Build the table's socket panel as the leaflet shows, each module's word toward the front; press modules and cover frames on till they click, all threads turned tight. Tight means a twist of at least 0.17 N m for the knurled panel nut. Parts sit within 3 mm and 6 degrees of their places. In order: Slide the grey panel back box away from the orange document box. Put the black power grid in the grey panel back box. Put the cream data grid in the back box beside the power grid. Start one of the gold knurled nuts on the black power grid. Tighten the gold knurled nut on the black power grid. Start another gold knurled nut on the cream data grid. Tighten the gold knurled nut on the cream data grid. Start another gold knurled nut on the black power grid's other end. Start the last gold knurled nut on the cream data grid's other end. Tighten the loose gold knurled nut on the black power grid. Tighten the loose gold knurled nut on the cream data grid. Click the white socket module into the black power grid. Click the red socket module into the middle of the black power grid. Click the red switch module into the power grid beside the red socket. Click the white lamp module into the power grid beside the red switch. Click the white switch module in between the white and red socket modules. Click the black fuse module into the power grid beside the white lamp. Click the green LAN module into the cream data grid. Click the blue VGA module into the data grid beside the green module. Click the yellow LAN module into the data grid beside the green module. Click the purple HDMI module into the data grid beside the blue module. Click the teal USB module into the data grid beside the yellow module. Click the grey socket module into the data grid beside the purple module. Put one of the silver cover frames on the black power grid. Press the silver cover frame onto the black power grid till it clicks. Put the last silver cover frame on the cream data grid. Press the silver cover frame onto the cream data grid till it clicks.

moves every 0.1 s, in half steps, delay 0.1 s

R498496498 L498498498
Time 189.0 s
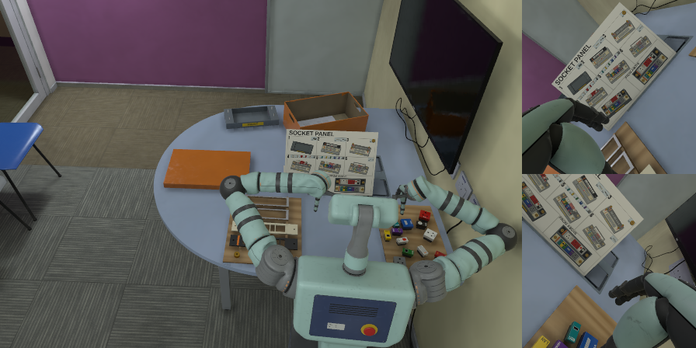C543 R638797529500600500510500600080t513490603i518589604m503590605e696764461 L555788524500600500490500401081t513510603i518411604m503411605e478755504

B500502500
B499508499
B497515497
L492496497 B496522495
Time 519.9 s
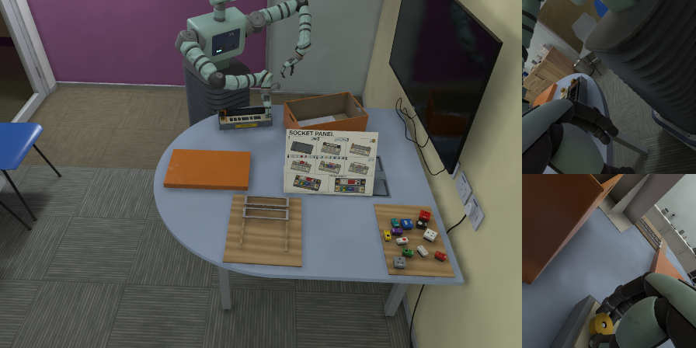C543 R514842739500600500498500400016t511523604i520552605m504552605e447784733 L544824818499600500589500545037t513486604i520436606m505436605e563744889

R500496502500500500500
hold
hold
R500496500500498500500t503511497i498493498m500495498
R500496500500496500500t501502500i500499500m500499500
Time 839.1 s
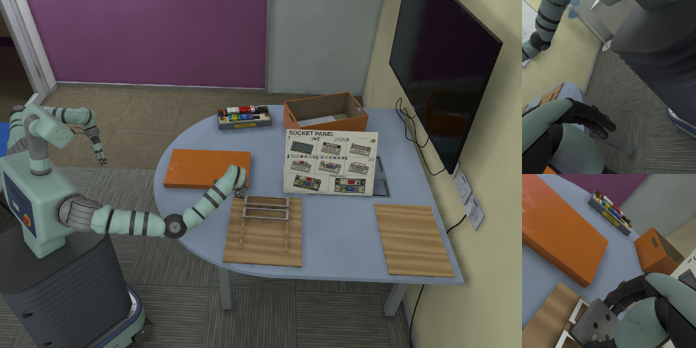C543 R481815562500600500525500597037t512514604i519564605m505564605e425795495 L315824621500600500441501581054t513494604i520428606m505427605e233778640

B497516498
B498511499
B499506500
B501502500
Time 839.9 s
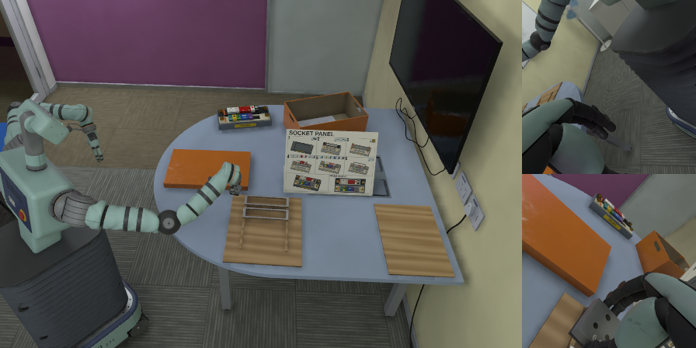C543 R477815568500600501526499597037t512514604i519564605m505564605e418795503 L312824628500600500442500581054t513494604i520428606m505427605e228779650

B523518497
B528522497
B532525496
B536527496
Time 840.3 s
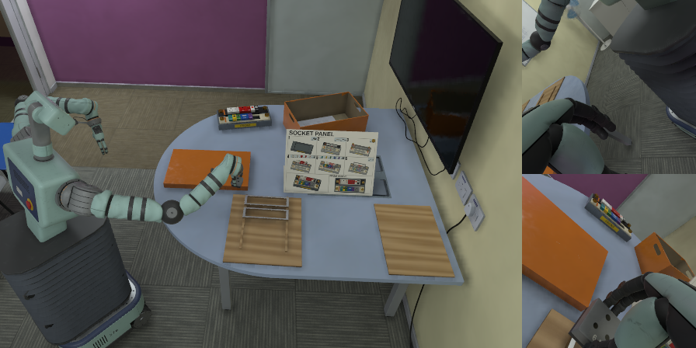C543 R478815580500600500527500596037t512514604i519564605m505564605e419795513 L314824641500600500442500582054t513494604i520428606m505427605e229779661

B540530496
B543533495
B546535494
B548537494
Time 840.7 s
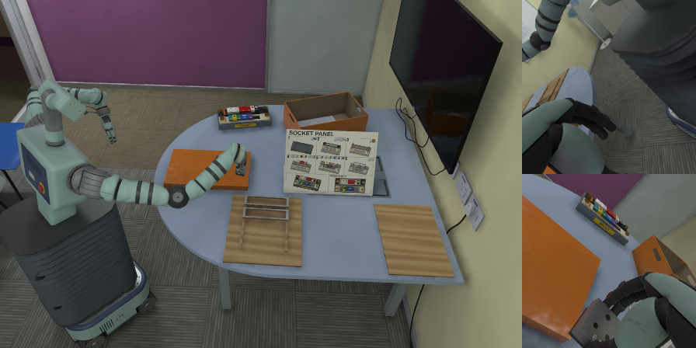C543 R482815600500600500528500596037t512514604i519564605m505564605e422795532 L319824663500600500443500582054t513494604i520428606m505427605e234779683

B551540494
B553541494
B555542494
B556543493
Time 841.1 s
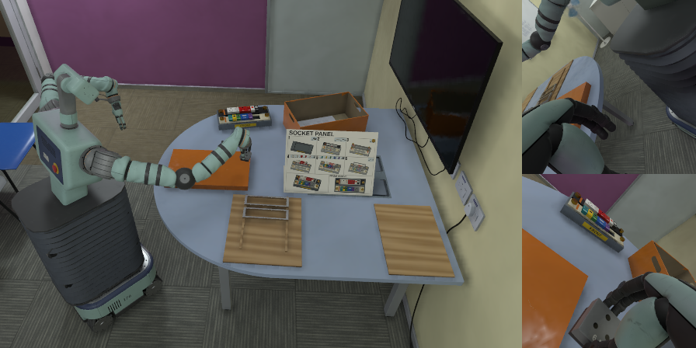C543 R486815625500600500530500595037t512514604i519564605m505564605e425795558 L324824691500600500445500583054t513494604i520428606m505427605e240778712

B557544493
B558544493
B558544493
B557544493
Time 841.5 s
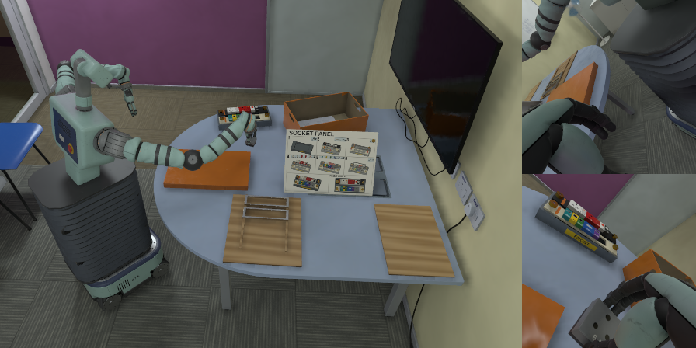C543 R492815652500600500532500595037t512514604i519564605m505564605e430795586 L332824722500600500447500585054t513494604i520428606m505427605e248778744

B557544494
B556543494
B554542493
B553540493
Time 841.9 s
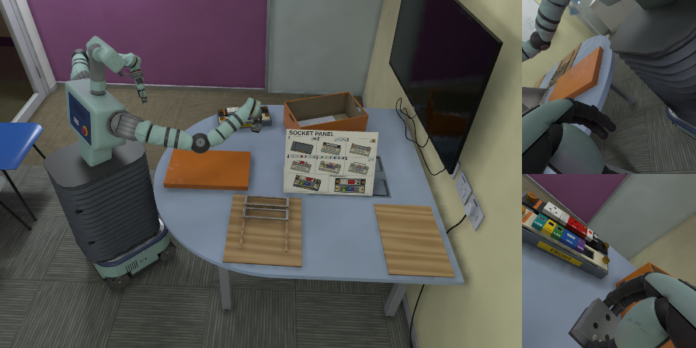C543 R500815682500600500534500594037t512514604i519564605m505564605e436795621 L341824756500600500449500586054t513494604i520428606m505427605e259778784

B551539494
B548537495
B545535495
B542533495
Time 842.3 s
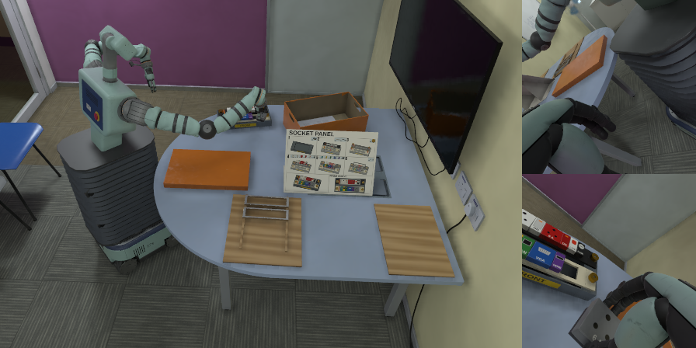C543 R505815703500600500536500593037t512514604i519564605m505564605e440795640 L347824779500600500450500587054t513494604i520428606m505427605e265778805

B539530495
B535527496
B531524496
B527521497
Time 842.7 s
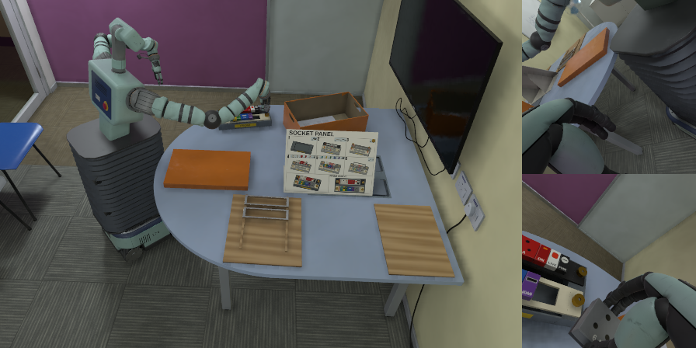C543 R510815722500600500537500593037t512514604i519564605m505564605e445795663 L354824801500600500451500587054t513494604i520428606m505427605e273778831

B522517498
B518514498
B514510498
B509507499
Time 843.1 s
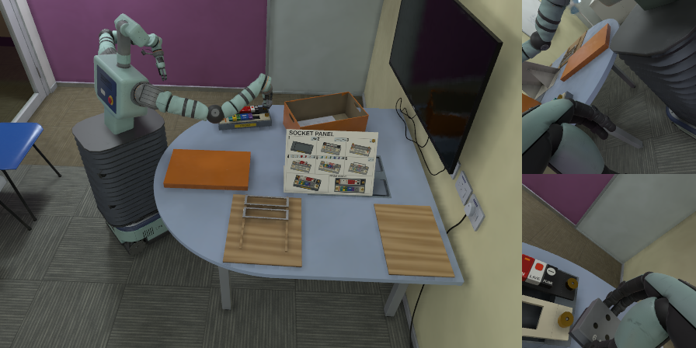C543 R513815731500600500538500593037t512514604i519564605m505564605e447795671 L357824810500600500452500588054t513494604i520428606m505427605e275778840

hold
hold
hold
hold
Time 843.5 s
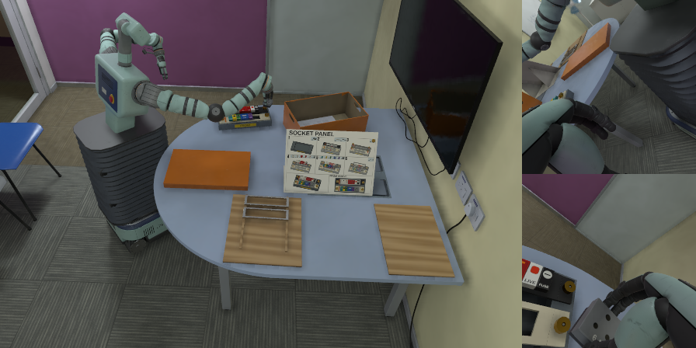C543 R513815732500600500538500593037t512514604i519564605m505564605e448795674 L357824812500600500452500588054t513494604i520428606m505427605e276778843

hold
hold
hold
hold
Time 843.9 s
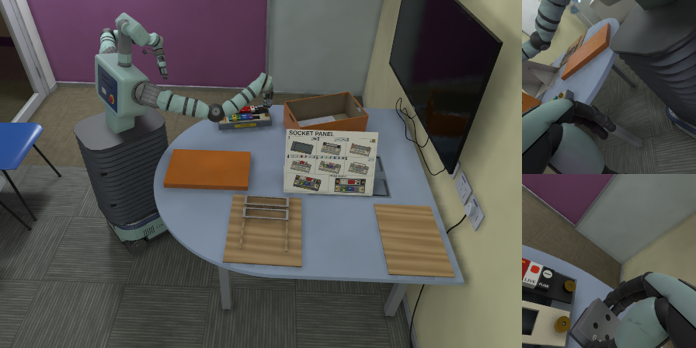C543 R513815732500600500538500593037t512514604i519564605m505564605e448795674 L357824812500600500452500588054t513494604i520428606m505427605e276778843

R488506501500490500500
R475518505500476502500
R463532512500462504500
R454542515499454506500
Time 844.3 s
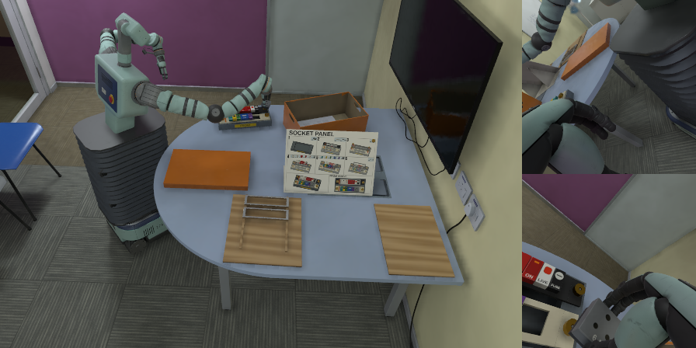C543 R510818733499600500526500597037t512514604i519564605m505564605e447796674 L357824812500600500452500588054t513494604i520428606m505427605e276778843

R450548517501450506500
R454546515501452506500
R465540508499464506500
R477532506500478504500
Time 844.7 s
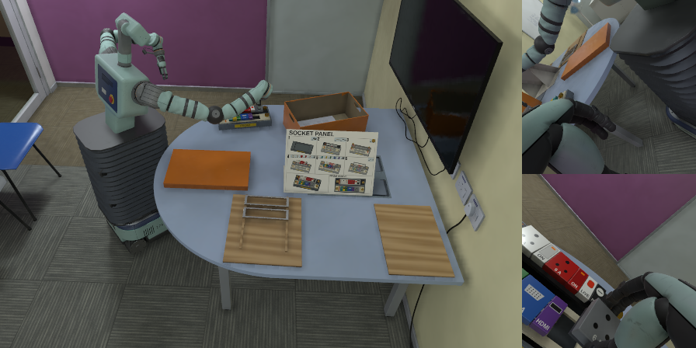C543 R499830737495600499488500599037t512514604i519564605m505564605e446801679 L357824812500600500452500588054t513494604i520428606m505427605e276778843

R488516501
R494502499
R498496498500500500500
hold
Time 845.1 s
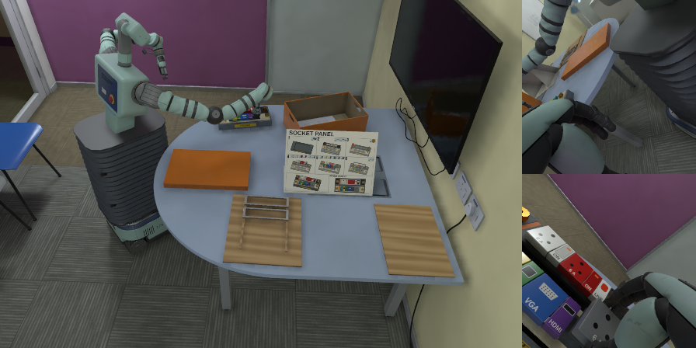C543 R498833737494600499484500599037t512514604i519564605m505564605e445802679 L357824812500600500452500588054t513494604i520428606m505427605e276778843

hold
R498510500
R496522498502500500500
R496526498
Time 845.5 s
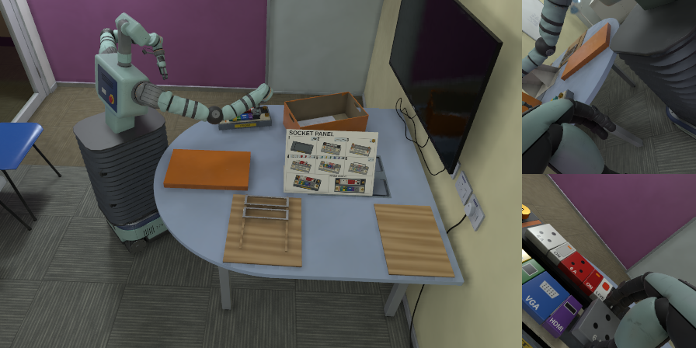C543 R498835737494600499484500599037t512514604i519564605m505564605e445802680 L357824812500600500452500588054t513494604i520428606m505427605e276778843

R498522498
R498512498
hold
hold
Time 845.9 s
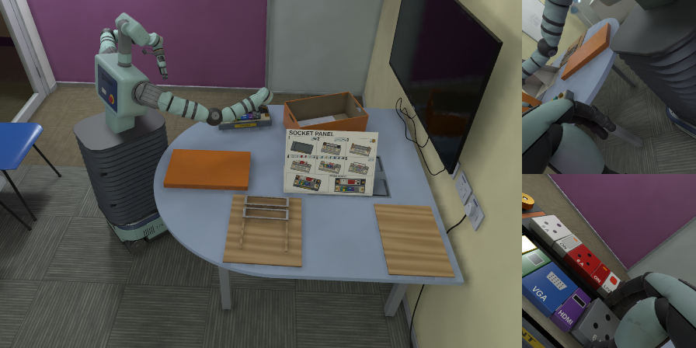C543 R498839737494600500484499599037t512514604i519564605m505564605e444805680 L357824812500600500452500588054t513494604i520428606m505427605e276778843

hold
hold
R496508498501500494500
R492518497503500488500t505543481i498478494m500477491
R494520499503500490500t505544480i498477493
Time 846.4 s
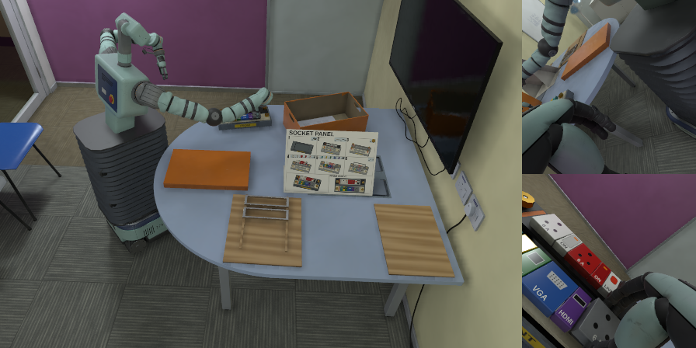C543 R498840737495600500484500599037t512514604i519564605m505564605e444806679 L357824812500600500452500588054t513494604i520428606m505427605e276778843

R496518498m499476491
R498520498t506544480
R500516498t506544480m499477491
R500502498
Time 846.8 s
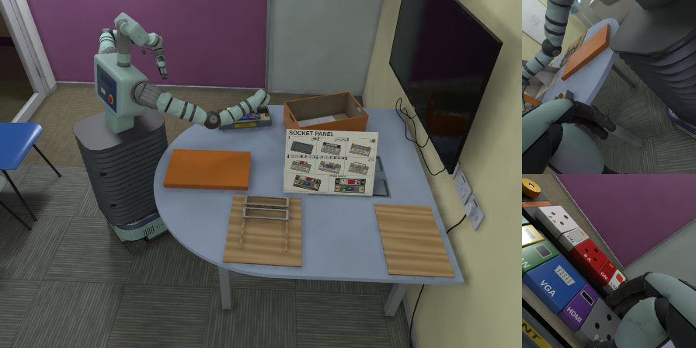C543 R498842737500600501484499599037t511514604i519564605m505564605e443808678 L357824812500600500452500588054t513494604i520428606m505427605e276779843

R500492498
R498490498
hold
hold
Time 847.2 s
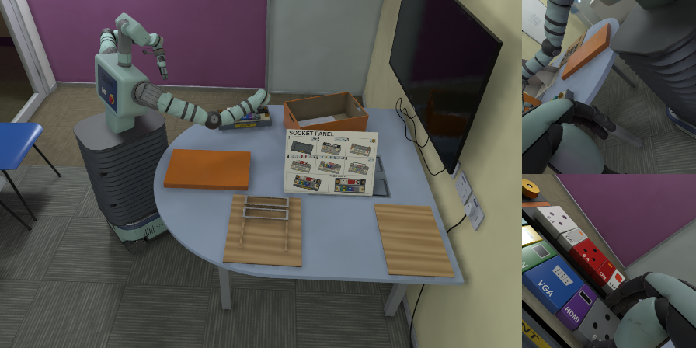C543 R498842737500600501484499599037t512514604i519564605m506564605e443808677 L357824812500600500452500588054t513494604i520428606m505427605e276779843

hold
R496494498t503535488i499482496m499482494
R496496498t501513498i500494499m499494499
Rt500499500i500501500m500501500
R498492498t500499500
R498476498t500498500i499501500m501501500
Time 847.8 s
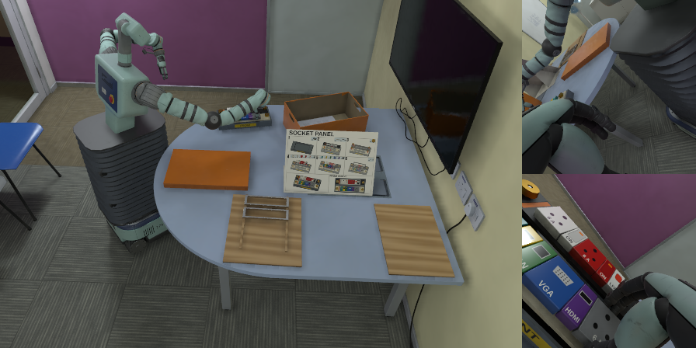C543 R498842737500600501484499599040t512513604i520565605m506565605e443808677 L357824812500600500452500588054t513494604i520428606m505427605e276778843

R496456498i500501500m500501500
R496450498t500495500i500505500m500505500
R498454500t501490500i500511500m500510500
R498472500t501489500i500513500m499513500
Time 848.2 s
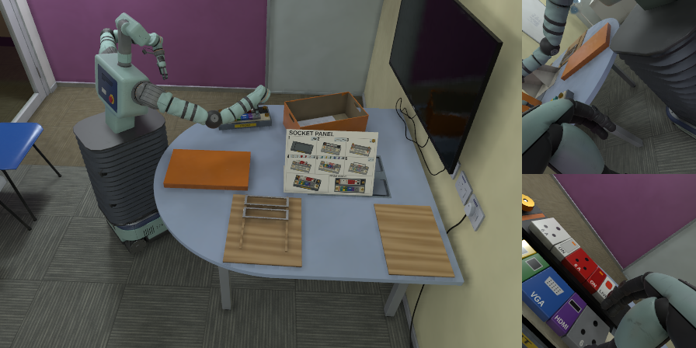C543 R498833737500600501484499599047t512509605i519569605m506569605e444804676 L357824812500600500452500588054t513494604i520428606m505427605e276778843

R498488498i500508500m499508500
Rt500497500i501502500m499503500
hold
hold
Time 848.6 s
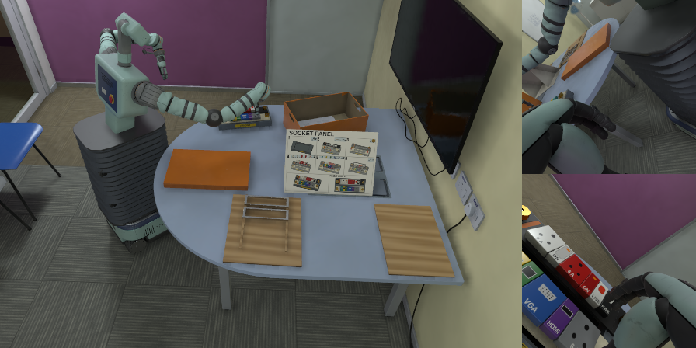C543 R498831737500600501484499599066t513500605i520579605m505579606e445804676 L357824812500600500452500588054t513494604i520428606m505427605e276778843

B495498500
R498498500 B487493500
B478488500
B469483500
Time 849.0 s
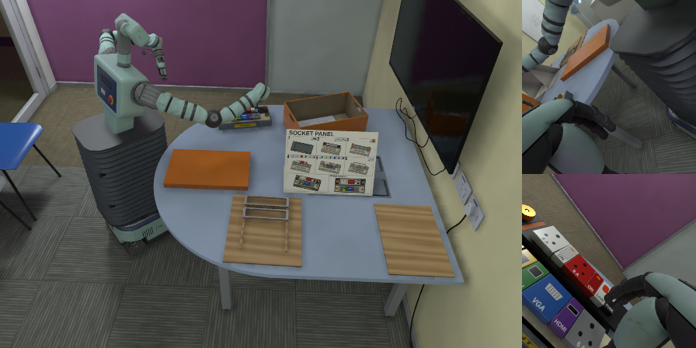C543 R496832734499600500484500599066t513500605i520578605m505579606e443804673 L356825809500600499452501588054t513494604i520428606m505427605e275778840

B460479500
B454476501
B449473501
B445471500
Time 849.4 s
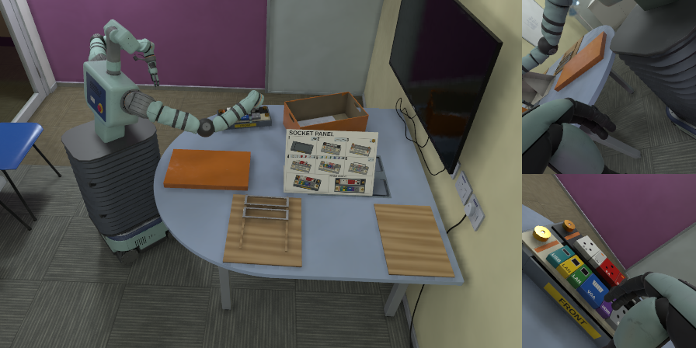C543 R488831715500600501484499599066t513500605i520578605m505579606e436804656 L347824789500600500452500588054t513494604i520428606m505427605e267778823

B442470500
B441469500
B442469500
B445471500
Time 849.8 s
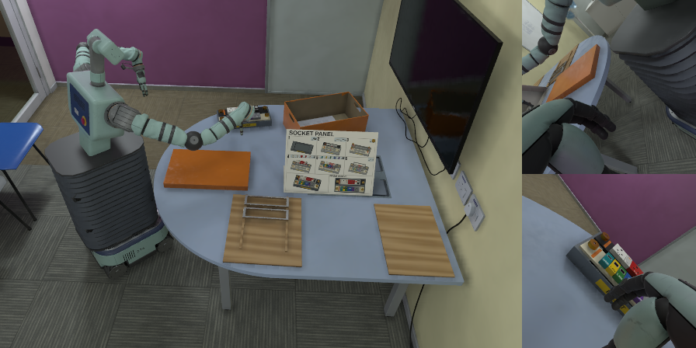C543 R475831685500600501484499599066t513500605i520578605m505579606e422804624 L334824759500600500452500588054t513494604i520428606m505427605e253778791

B448473500
B453475500
B460479501
B468483501
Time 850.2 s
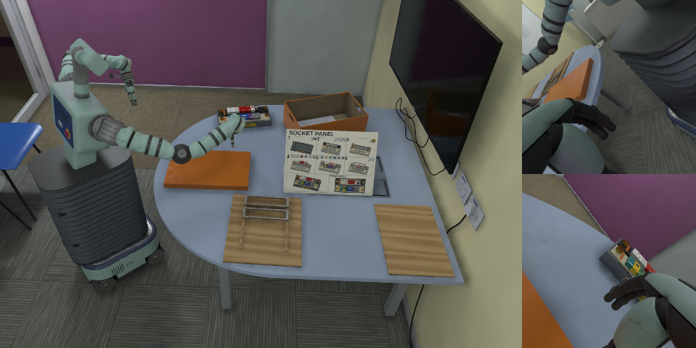C543 R466831665500600501484499599066t513500605i520578605m505579606e414804607 L326824740500600500452500588054t513494604i520428606m505427605e246779773

B476487500
B486492500
B495496500
B498494500
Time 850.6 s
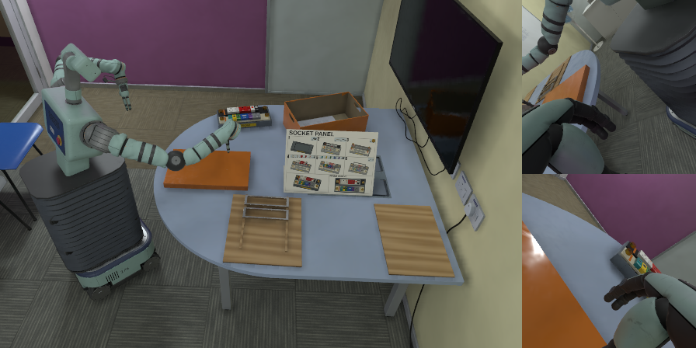C543 R462831656500600501484499599066t513500605i520578605m505579606e410803596 L322824730500600500452500588054t513494604i520428606m505427605e241779762

B498485500
B496474500
B495464501
B493455501
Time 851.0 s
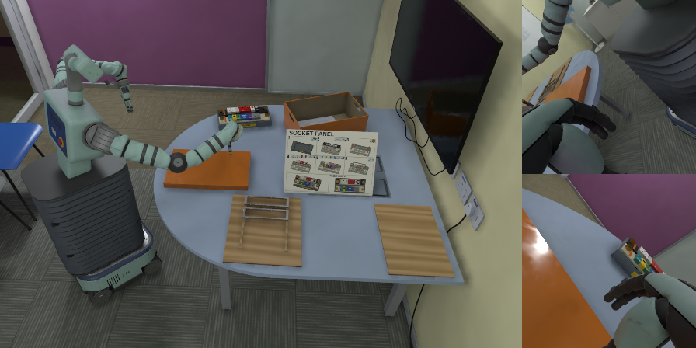C543 R466831650500600500484500599066t513500605i520578605m505579606e413804590 L325824724500600499452501588054t513494604i520428606m505427605e244778756

B492448501
B491442501
B490438501
B490436501
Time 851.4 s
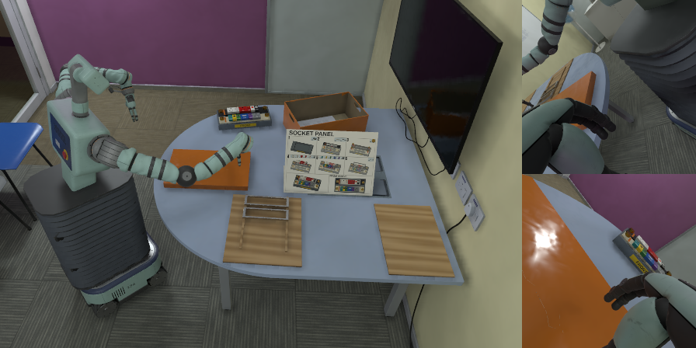C543 R480831626500600501483499599066t513500605i520578605m505579606e428804564 L339824700500600500451501587054t513494604i520428606m505427605e258778730

B490434501
B490435501
B490439501
B491444501
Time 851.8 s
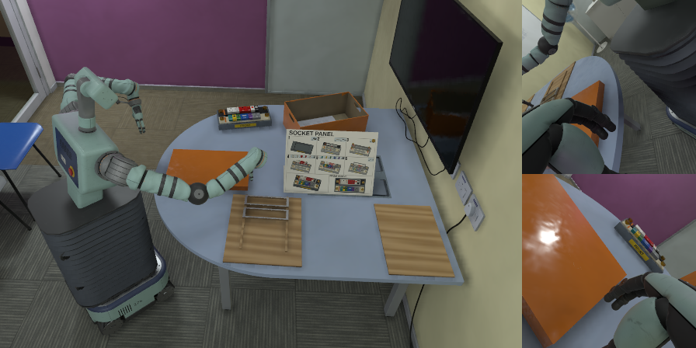C543 R493831604499600501483499599066t513500605i520578605m505579606e439804546 L352824678500600500451500587054t513494604i520428606m505427605e269778711

B492449501
B494457501
B495467500
B496477500
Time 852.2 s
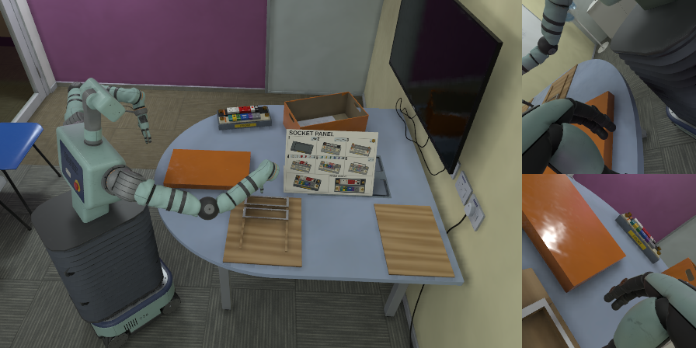C543 R504831586499600501483499598066t513500605i520578605m505579606e451804527 L363824659500600500451500587054t513494604i520428606m505427605e280778692

B498487500
hold
hold
hold
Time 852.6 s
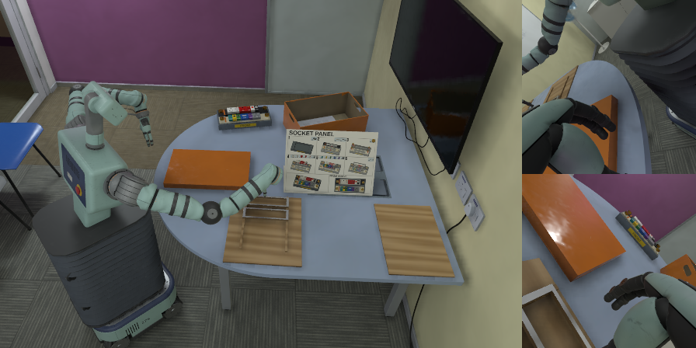C543 R506831582500600501483499598066t513500605i520578605m505579606e454804521 L365824655500600500451500587054t513494604i520428606m505427605e283778686

hold
hold
R502498482500504500500
R503500468500510500500
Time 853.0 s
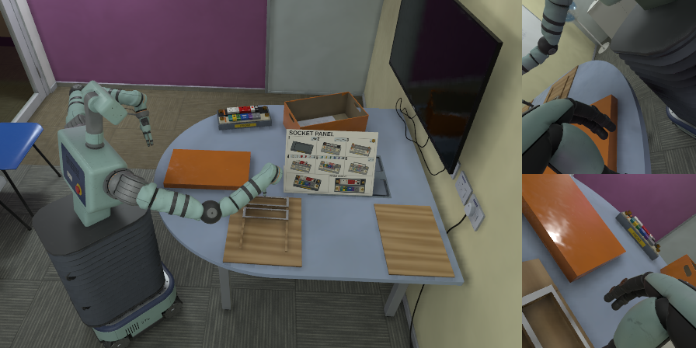C543 R506831581500600501484499599066t513500605i520578605m505579606e454804520 L365824656500600500451500587054t513494604i520428606m505427605e283778686

R507502450500516500500
R511506437500520500500
R511514433500520500500
R511522437500518500500
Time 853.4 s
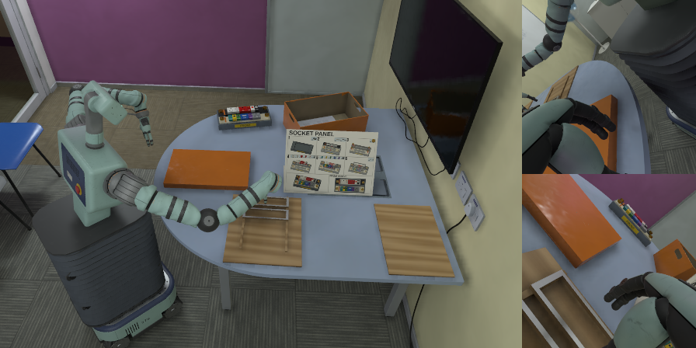C543 R508833571500600501496499600066t513500605i520578605m505579606e452806512 L365824656500600500451500587054t513494604i520428606m505427605e283778686

R507532452500514500500
R505538468498510500500
R502536482498506500500
R499528492
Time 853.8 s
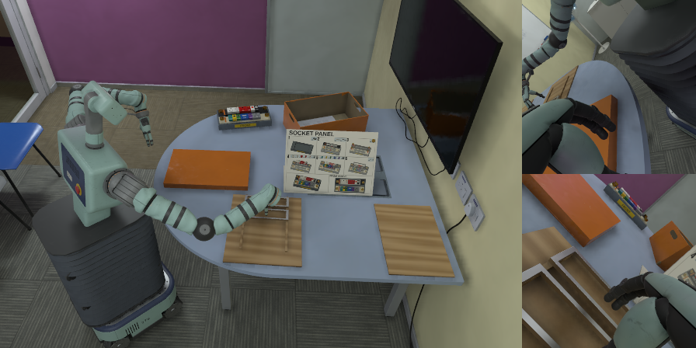C543 R510842561500600500506500600066t513500605i520578605m505579606e449810504 L365824656500600500451500587054t513494604i520428606m505427605e283778686

R498516496
hold
hold
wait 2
R494508501502502500500
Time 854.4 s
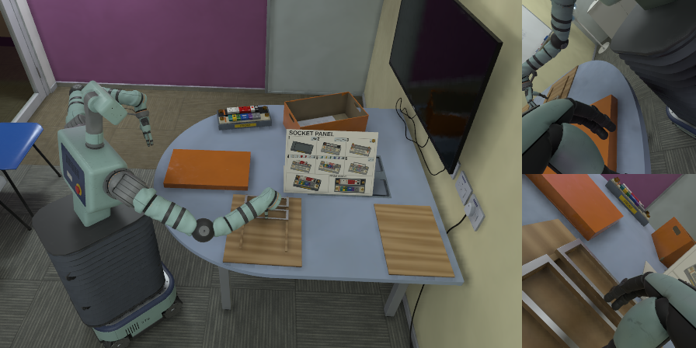C543 R510844561500600500506500600066t513500605i520578605m505579606e448811504 L365824656500600500451500587054t513494604i520428606m505427605e283778686

R490520503
R492526501
R496524498
R498512498
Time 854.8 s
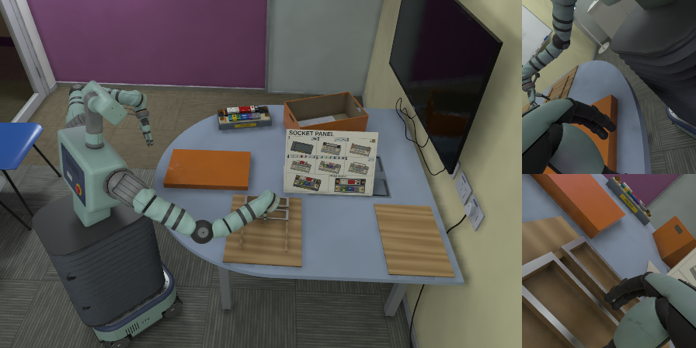C543 R509848562500600501507499600066t513500605i520578605m505579606e447813504 L365824656500600500451500587054t513494604i520428606m505427605e283778686

hold
hold
Rt500502500i500497500m500498500
Rt500505500i500495500m500495500
hold
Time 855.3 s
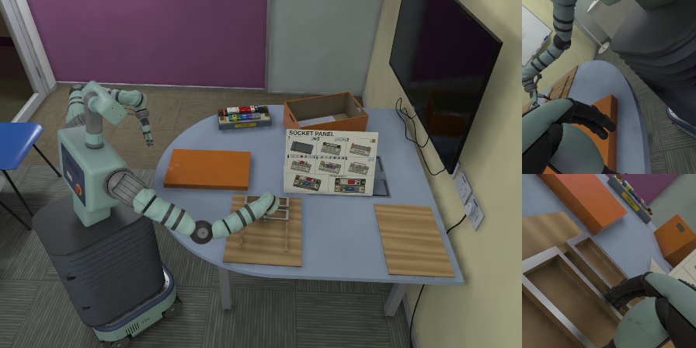C543 R509850561500600501507499600063t513501605i520577605m505577606e446814505 L365824656500600500451500587054t513494604i520428606m505427605e283778686

Rt500504500i500495500m500495500
Rt500504500i500495500m500495500
Rt500499500i500499500m500495500
Rt500507500i499497500m500497499
